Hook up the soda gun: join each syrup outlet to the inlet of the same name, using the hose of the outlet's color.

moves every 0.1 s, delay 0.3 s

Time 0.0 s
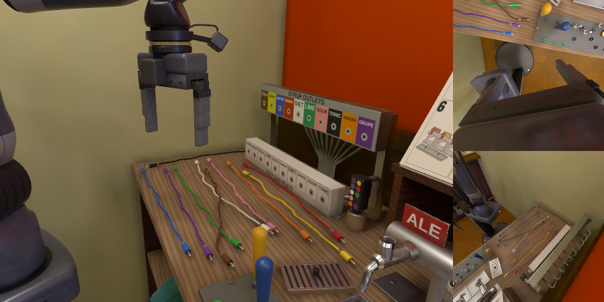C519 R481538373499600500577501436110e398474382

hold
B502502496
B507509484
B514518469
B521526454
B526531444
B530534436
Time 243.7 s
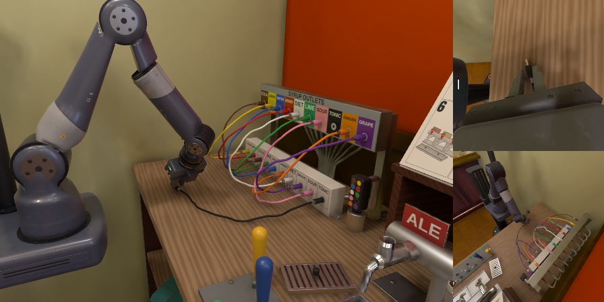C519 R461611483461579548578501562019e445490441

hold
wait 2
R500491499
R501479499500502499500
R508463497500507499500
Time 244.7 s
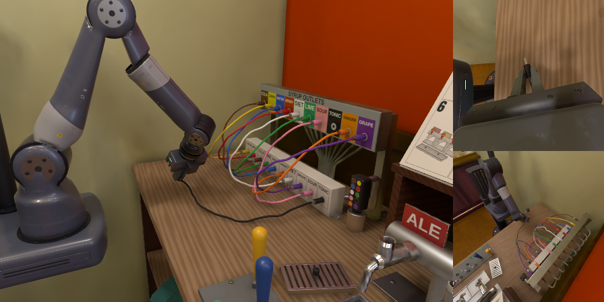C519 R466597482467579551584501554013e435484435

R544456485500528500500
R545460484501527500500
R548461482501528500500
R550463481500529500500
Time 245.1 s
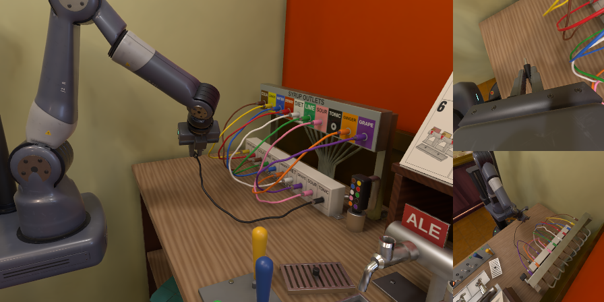C519 R483577476489579560599501517013e424478428

R550467480500528499500
R552468479500528499500
R553471478500528500500
R556473478500529500500
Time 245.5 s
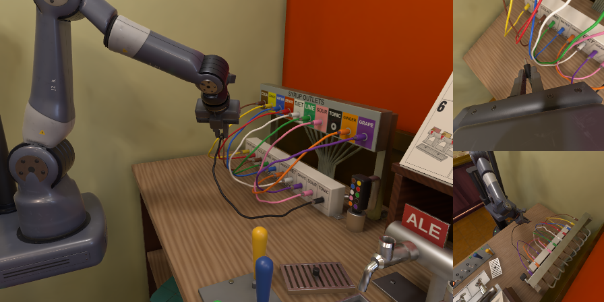C519 R504561468515579560597501474013e420477425

R556477479500528499500
R558483482500528499500
R560490488500528500500
R559504499500527500500
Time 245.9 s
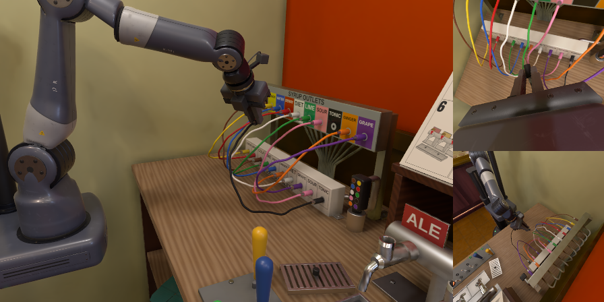C519 R528549458539579548578500437013e425479425

R554517509500524499500
R546521514500517499500
R537519515499508499500
R525512512
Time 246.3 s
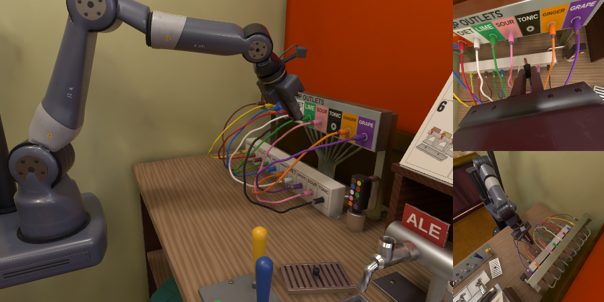C519 R554550457554579529547500412013e440486429

R516506509500501500500
R507501504
R501500501
hold
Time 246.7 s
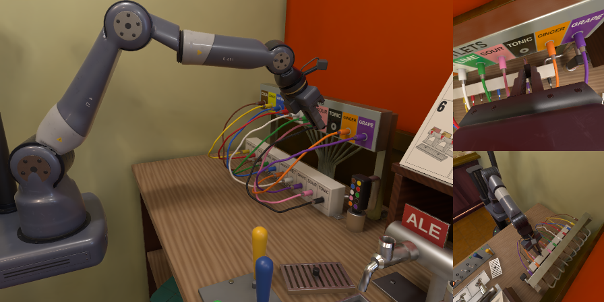C519 R567556462557579524540500408013e452494433

R499499499
hold
hold
hold
R498499499
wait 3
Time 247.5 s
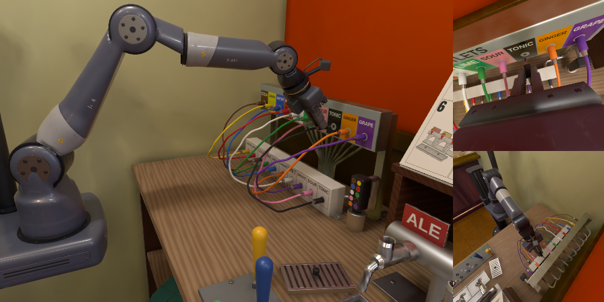C519 R567556462557579524540500408013e452494433

R502499500
R504499502500499500500
R505500502
R505500502
R506499502
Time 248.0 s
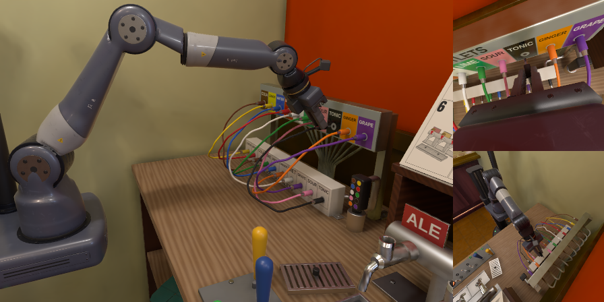C519 R568556462557579524540500408013e453495433

R506499503500500499500
R508498505
R509498506
R511498507501500498500
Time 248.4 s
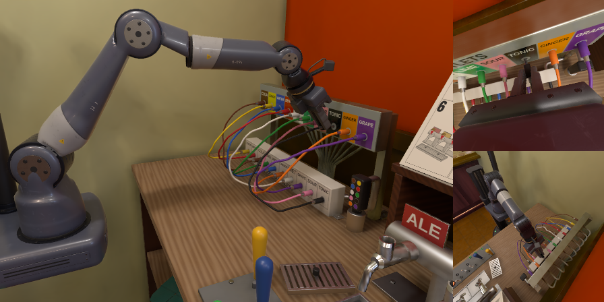C519 R571556463556579524540500408013e456497434

R512498507
R513498508
R513498508
R511498507502499496500
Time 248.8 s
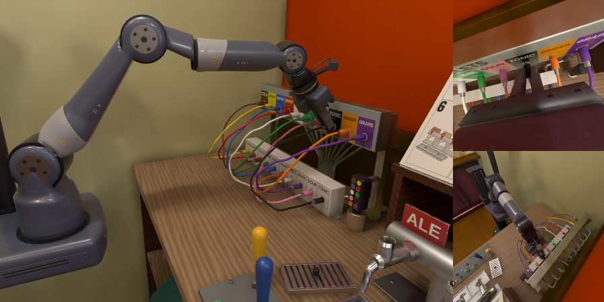C519 R573556464556580523540499408013e458500435

hold
hold
R503498503
R497499500502499497500
R495498500
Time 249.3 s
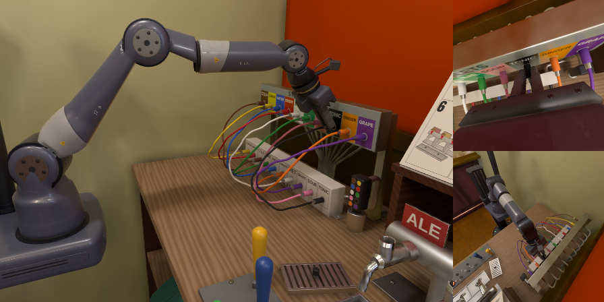C519 R573556464555580523540499408013e459501435

R495498500
hold
hold
R497498501500499500512
